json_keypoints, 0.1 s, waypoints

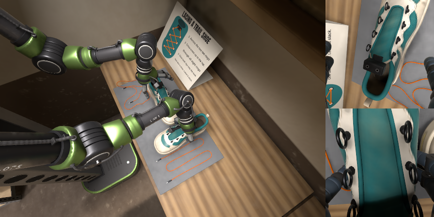R 545 -234 64, 1 0 -100, 2 100 0, 77, tips 0 -45 146, 12 51 147, -12 48 147. L 525 -8 175, 39 -12 -91, -92 -11 -38, 126, tips 0 72 146, 12 -72 147, -12 -72 147. Base. Camera 356 -367 800, 19 36 -91, 88 -47 0
{"right": {"points": [544.4, -234.4, 184.3, 543.9, -283.0, 64.3, 546.0, -186.0, 64.3], "thumb": [0.0, -44.9, 145.5], "index": [11.5, 50.7, 146.7], "middle": [-11.5, 47.8, 146.7]}, "left": {"points": [477.5, 6.0, 284.7, 457.8, -15.9, 147.4, 591.8, 0.3, 203.3], "thumb": [0.0, 72.1, 146.1], "index": [11.5, -72.5, 146.9], "middle": [-11.5, -72.5, 146.9]}, "base": [0.0, 0.0, 0.000]}

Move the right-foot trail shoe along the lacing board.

{"right": {"points": [545.3, -233.9, 184.9, 545.0, -275.2, 64.9, 546.7, -192.7, 64.9], "thumb": [0.0, -20.0, 141.6], "index": [11.5, 28.4, 145.7], "middle": [-11.5, 25.0, 144.6]}, "left": {"points": [499.6, -4.2, 240.1, 473.0, -15.6, 107.5, 594.3, -9.4, 143.1], "thumb": [0.0, 56.9, 150.0], "index": [11.5, -60.3, 150.6], "middle": [-11.5, -60.3, 150.6]}, "base": [0.6, 0.2, -0.001]}
